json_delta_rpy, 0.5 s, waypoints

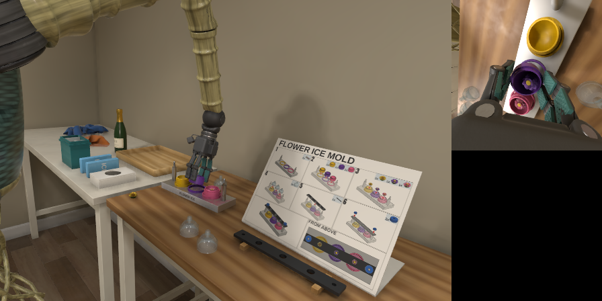R 702 -204 82, -31 9 -95, 93 -20 -32, 56. Base. Camera -172 -769 451, 86 44 -25, 47 -88 6

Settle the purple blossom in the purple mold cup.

{"arm": {"position": {"x": 2.0, "y": -2.4, "z": -1.6}, "rotation": {"roll": 2.8, "pitch": 8.8, "yaw": 0.3}, "grip": 0.43}, "base": {"forward": 0.2, "left": 0.0, "turn_left": 0.0}}
